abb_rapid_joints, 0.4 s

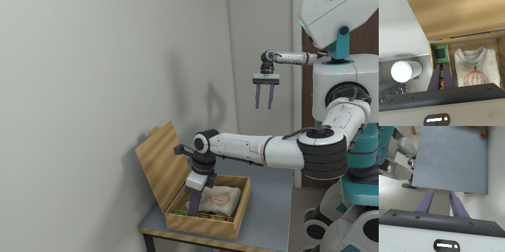R joints 93 82 -80 116 -65 84 -56, 382 -284 172, 7 43 -90, 100 1 8, 50. L joints 101 81 -107 105 -98 67 29, 478 446 60, 31 1 -95, 5 -100 0, 8. Torso joints 310. Base. Camera 125 1075 609, 43 -84 -34, -90 -40 -14
T_ROB_R: MoveAbsJ [93.3,82.0,-79.9,116.0,-65.2,83.8,-56.2], vmax, fine, tool0;
T_ROB_R: g_MoveTo 50.1;
T_ROB_L: MoveAbsJ [101.1,80.9,-107.5,104.9,-98.5,67.4,28.9], vmax, fine, tool0;
T_ROB_L: g_MoveTo 7.7;
Set_torso [309.6];
Set_base [0.0,0.0,0.0];

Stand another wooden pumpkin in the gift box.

T_ROB_L: MoveAbsJ [101.1,80.9,-107.5,104.9,-98.4,67.5,28.9], vmax, fine, tool0;
T_ROB_L: g_MoveTo 17.7;
